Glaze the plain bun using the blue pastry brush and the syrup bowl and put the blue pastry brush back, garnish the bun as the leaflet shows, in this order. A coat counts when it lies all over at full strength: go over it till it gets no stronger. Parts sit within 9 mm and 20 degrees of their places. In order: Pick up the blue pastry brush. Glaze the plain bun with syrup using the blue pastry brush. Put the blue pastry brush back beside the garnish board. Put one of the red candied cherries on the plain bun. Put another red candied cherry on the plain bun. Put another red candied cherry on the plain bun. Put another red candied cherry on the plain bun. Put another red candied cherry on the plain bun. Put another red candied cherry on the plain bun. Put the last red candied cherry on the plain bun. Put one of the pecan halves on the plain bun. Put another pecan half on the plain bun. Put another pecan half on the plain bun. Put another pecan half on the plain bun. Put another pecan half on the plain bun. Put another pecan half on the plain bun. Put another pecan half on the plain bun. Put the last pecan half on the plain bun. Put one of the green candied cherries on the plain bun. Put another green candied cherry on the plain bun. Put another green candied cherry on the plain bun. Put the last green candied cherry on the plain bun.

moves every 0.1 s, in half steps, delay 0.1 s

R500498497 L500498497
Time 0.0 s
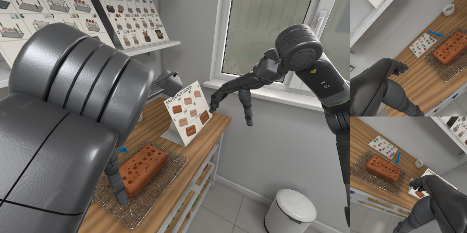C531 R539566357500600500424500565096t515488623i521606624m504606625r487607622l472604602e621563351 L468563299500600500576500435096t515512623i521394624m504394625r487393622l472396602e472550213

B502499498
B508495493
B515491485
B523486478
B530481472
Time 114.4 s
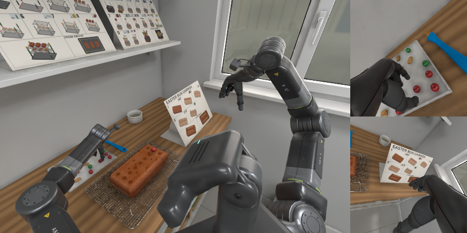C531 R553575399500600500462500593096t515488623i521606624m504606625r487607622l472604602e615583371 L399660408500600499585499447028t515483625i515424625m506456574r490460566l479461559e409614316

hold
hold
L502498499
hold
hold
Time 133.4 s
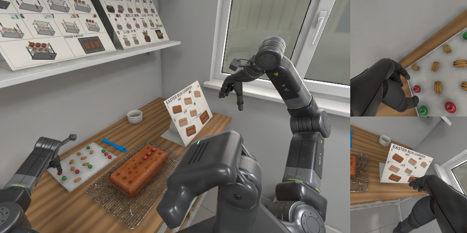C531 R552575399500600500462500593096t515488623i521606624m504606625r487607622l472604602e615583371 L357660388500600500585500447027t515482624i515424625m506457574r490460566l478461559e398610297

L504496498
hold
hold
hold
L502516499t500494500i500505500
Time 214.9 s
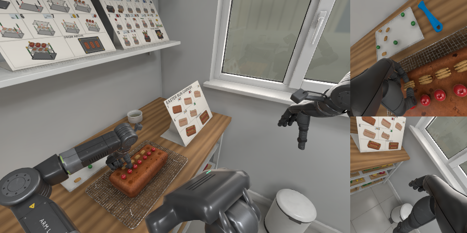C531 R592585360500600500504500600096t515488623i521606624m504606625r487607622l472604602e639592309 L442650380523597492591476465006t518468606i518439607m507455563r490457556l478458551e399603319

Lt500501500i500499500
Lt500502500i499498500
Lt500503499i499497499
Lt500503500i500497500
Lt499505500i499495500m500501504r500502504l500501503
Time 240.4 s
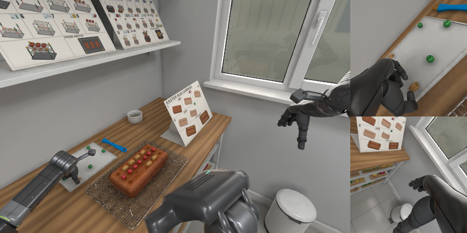C531 R592584360500600500504500600096t515488623i521606624m504606625r487607622l472604602e638592309 L382666379500600499569499428016t517475607i517431608m506456574r490460566l479461559e382626284

hold
L503496500
L506494500
hold
hold
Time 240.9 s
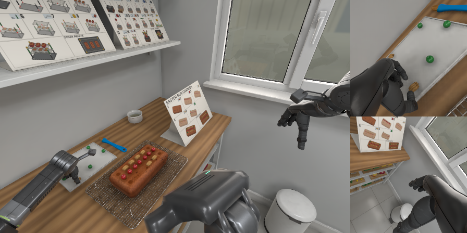C531 R592584360500600500504500600096t515488623i521606624m504606625r487607622l472604602e638592309 L383666379500600499570499428016t517475607i517431608m506456574r490460566l479461559e382626284

hold
L501514498503498500500
L501528498503496500500
L501530498500496500500
L500520500
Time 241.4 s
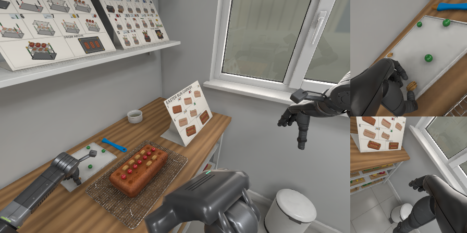C531 R592584360500600500504500600096t515488623i521606624m504606625r487607622l472604602e638592309 L383669379500600500571500429016t517475607i517431608m506456574r490460566l479461559e382627283

L501510498
hold
hold
Lt501499502i500503500
Lt501496502i501505500
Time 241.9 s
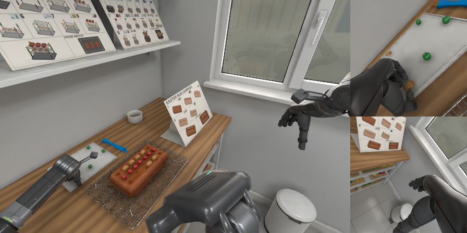C531 R592584360500600500504500600096t515488623i521606624m504606625r487607622l472604602e639592309 L383671379500600500571500430015t516474605i517431608m506456574r490460566l479461559e382627284

Li501505500
Li501505500
Lt501498501i500505500
hold
hold
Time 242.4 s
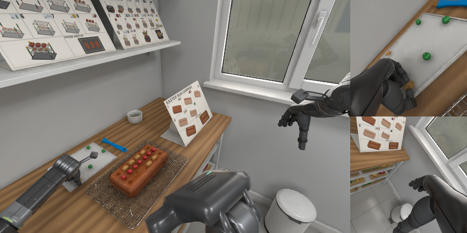C531 R592585360500600500504500600096t515488623i521606624m504606625r487607622l472604602e639593309 L383671379500600500571500429007t517469605i518438608m506456574r490460566l479461559e382627284

Lt500501500i500502498r500500499
Lt501499500i501504498m500500497r500500497l500500498
Li501503498
L500504497t501498500i501504499m500500497r500500497l500500497
L498496499t500498500m500500497r500500497
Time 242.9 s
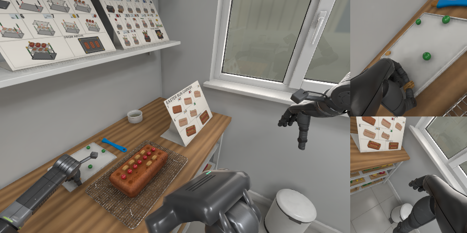C531 R592584360500600500504500600096t515488623i521606624m504606625r487607622l472604602e638592309 L383671379500600500571500430006t517469605i518440608m506456572r490460564l479461558e382627284

L500482500t500498500i500505498m500500497l501499498
L506454500502498501500m500500497r500500497l501499498
L518432497t500496498i501506497m500500497l501499498
L547424498503498503500m500500497r500499497l500500498
L572428499503496505500
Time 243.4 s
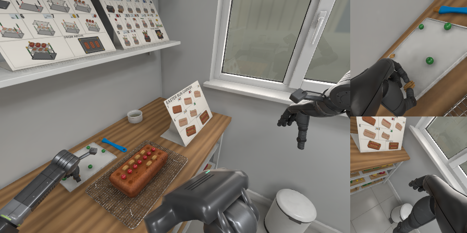C531 R592584360500600500504500600096t515488623i521606624m504606625r487607622l472604602e638592309 L384663379500600501572501430005t518468606i518440608m506456567r490460560l479460554e382626285

L587432500505496507500m500500497r500499497l500500498
L591434501505496507500e513452540
L594440501506496505500e516446546
L595444500506494505500m500499499r500499499l500499499e521442549
L599454498503494505500e529442559
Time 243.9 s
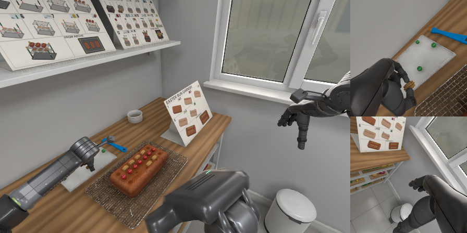C531 R592584360500600500504500600096t515488623i521606624m504606625r487607622l472604602e638592309 L405646379495600506574508433005t518468606i518440608m506456563r490459557l479460552e385615294

L602460500505496507500e535440561
L605472500505496507500e545436565
L608480500505494507500
L609488498505494507500
L609496498505494507500e574438571
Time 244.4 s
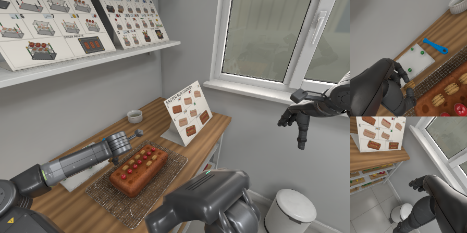C531 R592584360500600500504500600096t515488623i521606624m504606625r487607622l472604602e638592309 L432637380488599510577516438006t518468606i518440608m506455563r490458556l478459551e395599310

L609500498505496507500e591420559
L603506499505496507500e598424552
L579526499505496504500e579460549
L552546500503496503500
L524544500
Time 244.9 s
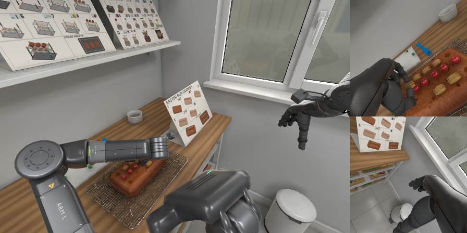C531 R592585360500600500504500600096t515488623i521606624m504606625r487607622l472604602e638592309 L459639380481597514578524442006t518468606i518440608m506455563r490458556l478459551e417583326

L507532498
L500514497
hold
hold
hold
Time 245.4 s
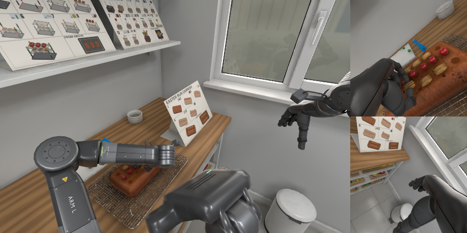C531 R592585360500600500504500600096t515488623i521606624m504606625r487607622l472604602e639592309 L462647380480597514578524443006t518468606i518440608m506455563r490458556l478459551e421585331

hold
hold
hold
L496500499
hold
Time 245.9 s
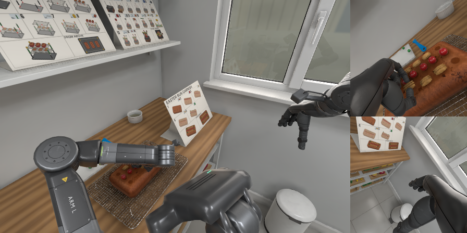C531 R592585360500600500504500600096t515488623i521606624m504606625r487607622l472604602e639592309 L462646380480597514578524443006t518468606i518440608m506455563r490458556l478459551e421585331

hold
hold
L500506497495494490500
L501514496489488482500
L500514497490492487500
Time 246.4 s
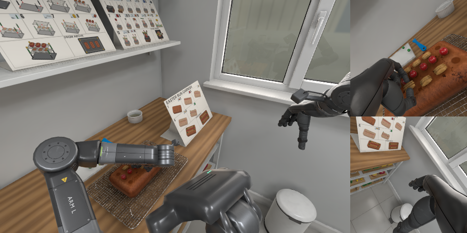C531 R592585360500600500504500600096t515488623i521606624m504606625r487607622l472604602e639592309 L462647380483598513580522444006t518468606i518440608m506455563r490458556l478459551e420586331

L500510497
hold
hold
hold
Lt499498499i500503499
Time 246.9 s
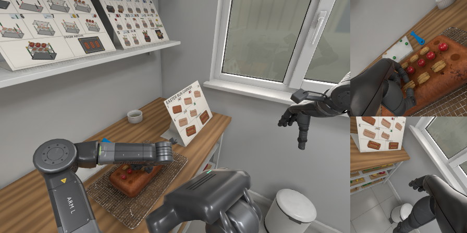C531 R592585360500600500504500600096t515488623i521606624m504606625r487607622l472604602e639592309 L462650379488599508583514446006t518468606i518440608m506455563r490458556l478459551e419588331

Lt501500500i500501500
Lt500501500i500499500
Lt500502500i500498500
Lt500503500i500497500
Lt500504500i500495500m500500501r500500501l500500501
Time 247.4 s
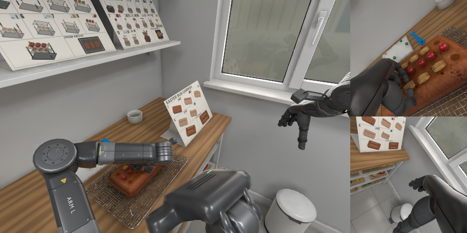C531 R592585360500600500504500600096t515488623i521606624m504606625r487607622l472604602e639592309 L462650379488599508583514446007t518469606i518439608m506455563r490458556l478459551e419588331

L498500499t499505500i499494499m500501505r500501504l500500503
Lm500501506l500501503
Lm500500506r500501507l501502505
Lm500500506l500501503
L500488497m500500505r500501504l500500503
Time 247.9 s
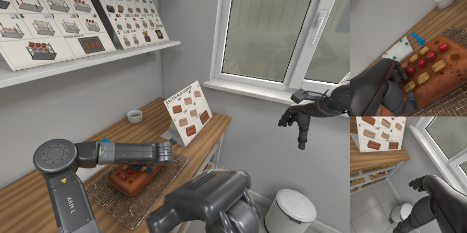C531 R592585360500600500504500600096t515488623i521606624m504606625r487607622l472604602e639592309 L462650380488599508583515446016t517475606i517432607m506456569r490459561l478460555e419588331

L500472497r500500502l500500502
L489452501500502500500m500500502r500500502e490482478
L465434504498506499500e470482458
L437438509500512497500l500500501
L407464513498520496500
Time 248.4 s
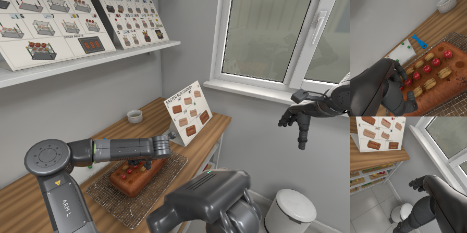C531 R592585360500600500504500600096t515488623i521606624m504606625r487607622l472604602e639593309 L460641380488599508582514444016t517475606i517432607m506456574r490460566l478460558e416585327

L392490516497524497500
L385498518497526497500l501501501e419556428
L387498519498526499500e429558426
L389496516500526497500e438568431
L391498517498526499500e450574444
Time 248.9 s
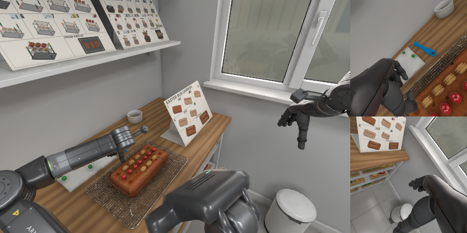C531 R592584360500600500504500600096t515488623i521606624m504606625r487607622l472604602e639592309 L432637385493600507569510428016t517475606i517432607m506456574r490460566l479461560e395597309

L388496517498526499500e462564449
L388500517497526500500e472550455
L388498517498526499500
L389502516498526499500
L391506517498526499500
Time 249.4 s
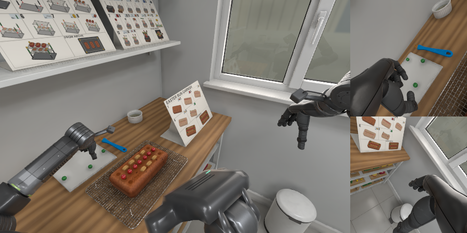C531 R592584360500600500504500600096t515488623i521606624m504606625r487607622l472604602e638592309 L403637390497600506550506414016t517475606i517432607m506456574r490460566l479461560e386612296

L392514518497524500500
L394524517497524500500
L398536515497524500500
L403544515497524500500e506496518
L408550516497522500500e509492529
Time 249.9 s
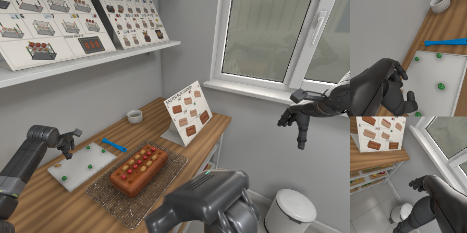C531 R592584360500600500504500600096t515488623i521606624m504606625r487607622l472604602e639592309 L374643395500600503529503404016t517475606i517432607m506456574r490460566l479461560e385616295

L409554517499522502500e515494544
L419556515499520502500
L436550511499516502500
L448542508499514502500
L461540506499510502500
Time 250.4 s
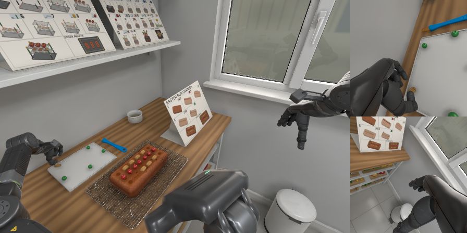C531 R592584360500600500504500600096t515488623i521606624m504606625r487607622l472604602e638593309 L352657399501600500511500401016t517475606i517432607m506456574r490460566l479461560e389616307

L478538505500506500500
L492528501
hold
L501498498
hold
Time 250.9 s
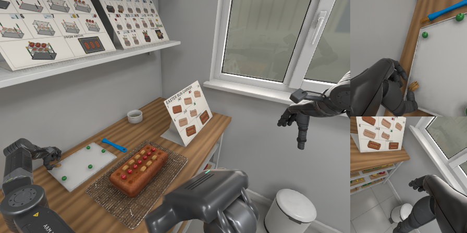C531 R592584360500600500504500600096t515488623i521606624m504606625r487607622l472604602e639593309 L345666400501600500506500400016t517475606i517432607m506456574r490460566l479461560e393620317

hold
hold
hold
L503496497
L505496497
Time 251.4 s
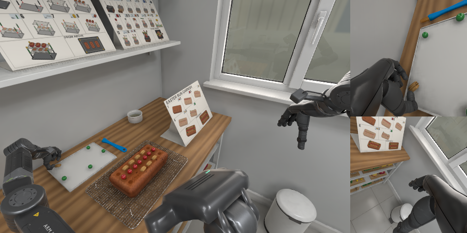C531 R592584360500600500504500600096t515488623i521606624m504606625r487607622l472604602e639593309 L345666401501600500506500400016t517475606i517432607m506456574r490460566l479461560e394620317

hold
hold
hold
L501510498502504501500
L503526500502506501500
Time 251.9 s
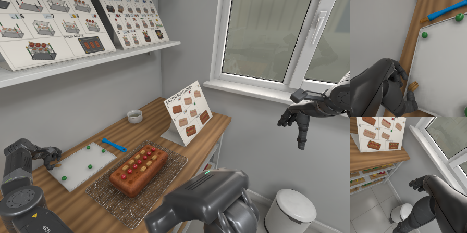C531 R592584360500600500504500600096t515488623i521606624m504606625r487607622l472604602e639593309 L346666400501600500506500400016t517475606i517432607m506456574r490460566l479461560e393620316

L501528498
L501516498
L503506497
hold
hold
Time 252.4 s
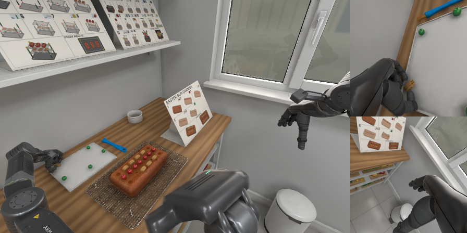C531 R592584360500600500504500600096t515488623i521606624m504606625r487607622l472604602e638592309 L346671401500600501504501400016t517475606i517432606m506456574r490460566l479461560e393622317

Li499499502
hold
Lt501495500i500503502
Li500504501
hold
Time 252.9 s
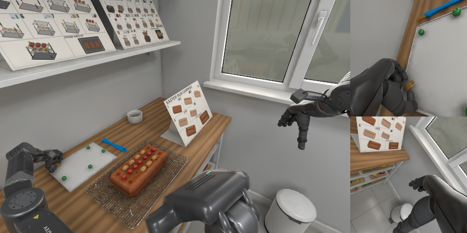C531 R592585360500600500504500600096t515488623i521606624m504606625r487607622l472604602e638593309 L346671401500600501504501400015t517474607i517433607m506456574r490460566l479461560e393622316

Lt500498500i500504501
Lt500498500i501504501
Lt500498500
Lt500497500i500503500
Lt500500499i500502499
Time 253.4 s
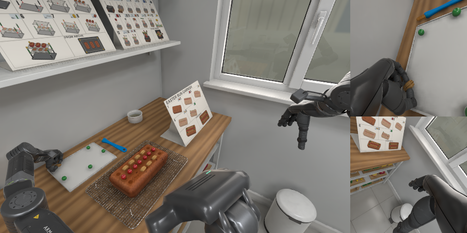C531 R592585360500600500504500600096t515488623i521606624m504606625r487607622l472604602e638593309 L346671401500600501504501400007t518469607i518438608m506456574r490460566l479461560e393622317

Lt500498498i500504498m500500498r500500498l500499498
Li501505498m500500497r500500497l501500497
Lt501496498i501505498m500500497l501500497
Lm500500497r500500497l501500497
L500496494m500500497r500500497
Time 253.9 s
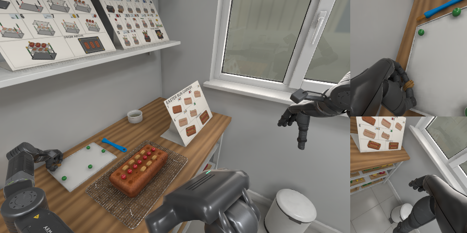C531 R592585360500600500504500600096t515488623i521606624m504606625r487607622l472604602e638593309 L346671401500600501504501400006t518468606i518439607m506456571r491460564l479461557e393622317

L500484494t500497499i501505499m500500497l500500498
L507460495m500500497r499500497l500500498
L521432494500498500500m500500497l500500498
L536426489502492501500e474464441
Re501500498 L552438482504488501500m500500497r500499497l500499498e468474423
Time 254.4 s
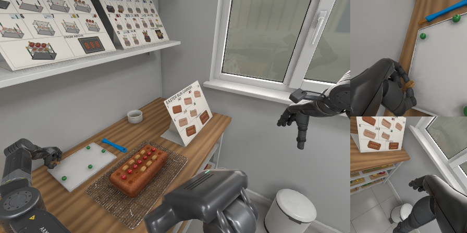C531 R592584360500600500504500600096t515488623i521606624m504606625r487607622l472604602e638593309 L347664400500600500504500400005t518468606i518439608m506456567r490460560l479461554e392619314

L565450479504486501500
L576452478506484500500
L590442477506482500500m500499498r500499499l500499499
L600440472507478501500
L604442471507478501500
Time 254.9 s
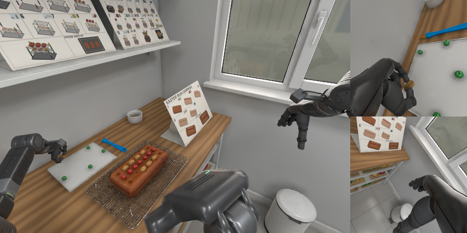C531 R592584360500600500504500600096t515488623i521606624m504606625r487607622l472604602e639592309 L365650396499600505518505402005t518468606i519439608m506456563r490459557l479459552e384617295

L606450472507478501500r500498499l500499500
L608458472504476501500
L613470470504476501500
L615480470506476502500
L617488468506476502500e508472518
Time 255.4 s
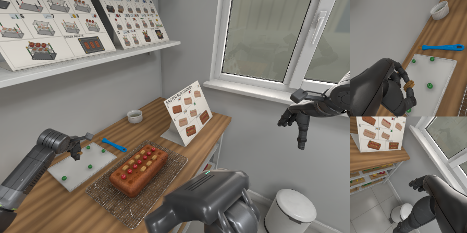C531 R592584360500600500504500600096t515488623i521606624m504606625r487607622l472604602e639592309 L392638388495599511538512408006t518468606i519439608m506455562r490457556l478458551e383620289

L617494468505476504500
L618496469505474504500
L618500469505474504500
L617500468505474504500e540430571
L618500469505474504500e555418581
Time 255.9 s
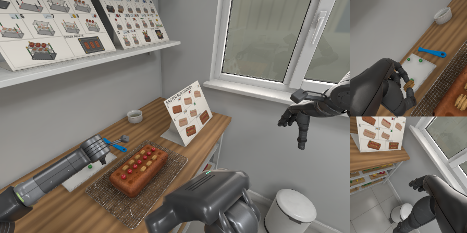C531 R592584360500600500504500600096t515488623i521606624m504606625r487607622l472604602e638592309 L421636381488598516557520421006t518468606i519439608m506455562r490457556l478458551e387610298

L618500469503474505500e572414591
L618502469502476504500e590416592
L606518472502478504500e597420580
L582540478500482503500e593430561
L550548485500488503500e569458543
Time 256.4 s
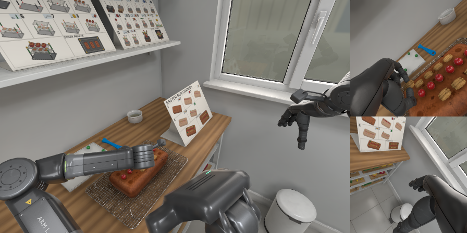C531 R592585360500600500504500600096t515488623i521606624m504606625r487607622l472604602e638592309 L451637373480596518572527436006t518468606i519439608m506455562r490457556l478458551e406589319

L521538491e533488526
L503524497e508504512
hold
L498502499498500499500
hold
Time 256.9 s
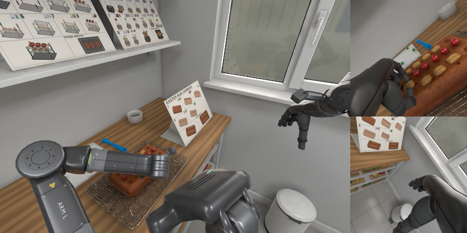C531 R592585360500600500504500600096t515488623i521606624m504606625r487607622l472604602e639592309 L457646371478596517575528440006t518468606i519439608m506455562r490457556l478458551e415584325

hold
hold
hold
L497500497
hold
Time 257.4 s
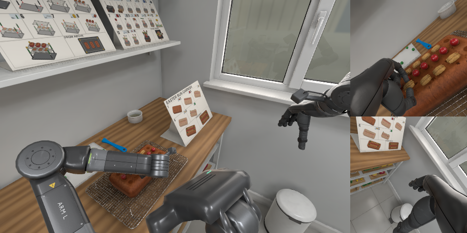C531 R592585360500600500504500600096t515488623i521606624m504606625r487607622l472604602e639592309 L457646371478596517575528440006t518468606i519439608m506455562r490457556l478458551e415584325

L497500497
hold
L498498499
hold
L498500499500500497500
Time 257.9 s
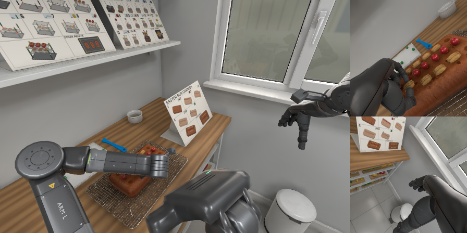C531 R592585360500600500504500600096t515488623i521606624m504606625r487607622l472604602e639592309 L457646371478596517575528440006t518468606i519439608m506455562r490457556l478458551e415584325

L500508500493502489500
L502516501487502484500
L502516501492502488500
L501512498497500495500
Li500505497
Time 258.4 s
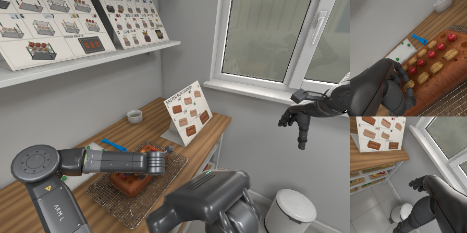C531 R592585360500600500504500600096t515488623i521606624m504606625r487607622l472604602e639592309 L457649372486598511576518438006t518468606i519439608m506455562r490457556l478458551e412587324

hold
L498498499
hold
Lt500497499
Lt500499500i500502499
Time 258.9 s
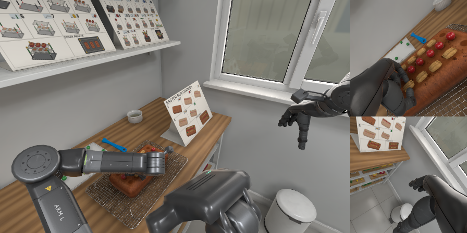C531 R592585360500600500504500600096t515488623i521606624m504606625r487607622l472604602e639592309 L458650372486598511577517438006t518468606i518439608m506455562r490457556l478458551e412587325

Lt500500499i500499500
Lt500501500
Lt500502500i500498500
Lt500503501i500498500
Lt500504500i500497500
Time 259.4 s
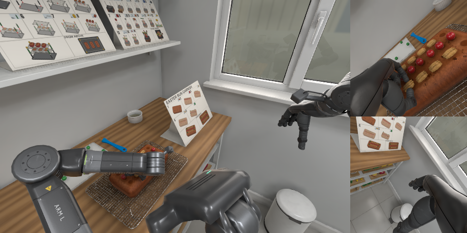C531 R592585360500600500504500600096t515488623i521606624m504606625r487607622l472604602e639592309 L457650372486598511577517438008t518469607i518438608m506455562r490457556l478458551e412587325

Lt499505500i499495500m500501505r500501502l500500502
Lm500502507r500502506l501502505
Lm500502508r500501504l501503505
Li500499500m500500506r500503504l501502505
L500492497m500499505r500502504l500500503
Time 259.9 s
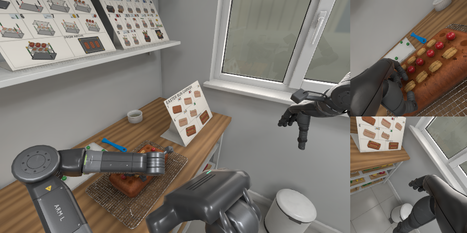C531 R592585360500600500504500600096t515488623i521606624m504606625r487607622l472604602e639592309 L457650372486598511577517438015t517475607i517432608m506457569r490459561l479460555e412587325

L500482497l500500502
L498466499l500500502
L498450499r500499501
L500452497r500499501e501480483
L501462498r500499501
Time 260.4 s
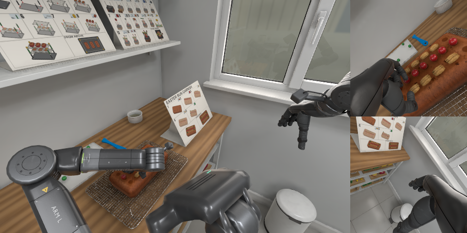C531 R592585360500600500504500600096t515488623i521606624m504606625r487607622l472604602e639592309 L457644372487598511577517438016t517475607i517432608m506456574r490461565l479461559e411586323

L501478498
hold
hold
hold
Lt500500501i499498502
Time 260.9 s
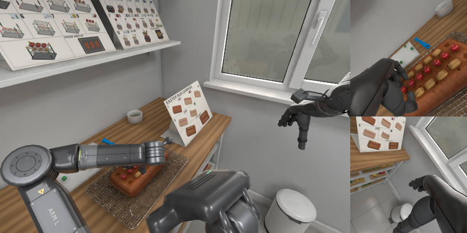C531 R592585360500600500504500600096t515488623i521606624m504606625r487607622l472604602e638592309 L458639372487598511577517438016t517475607i517432608m506456574r490460566l479461560e412583321

Lt501506509i498490511
Lt502520517i497476517
Lt501530515i499469512
Lt498528507i501476504
Lt497518500i501487499
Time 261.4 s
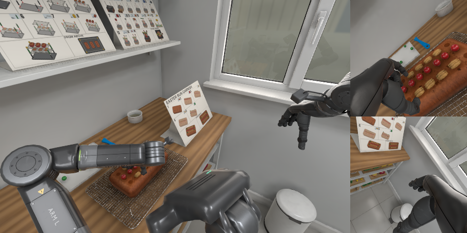C531 R592585360500600500504500600096t515488623i521606624m504606625r487607622l472604602e638592309 L458639372486598511577517438047t519494623i514407625m506456574r490460566l479461560e412583321

hold
hold
L497496497t499498500
L492490501500498500500t499490501i500506502
L482484506500496500500t500485501i500511502
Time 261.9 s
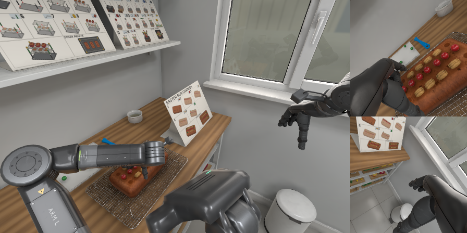C531 R592585360500600500504500600096t515488623i521606624m504606625r487607622l472604602e638592309 L458639371486598511577517438071t516511623i515394624m506456574r490460566l479461560e412583321

L453486518498488496500t500486500i500512501
L424492527497480495500t500488500i500511500
L405498534497474495500t500488500i500510500e464526477
L401500536497474495500t500491500i500512500e470522480
L401498539497474495500t500493500i500511500e472522481
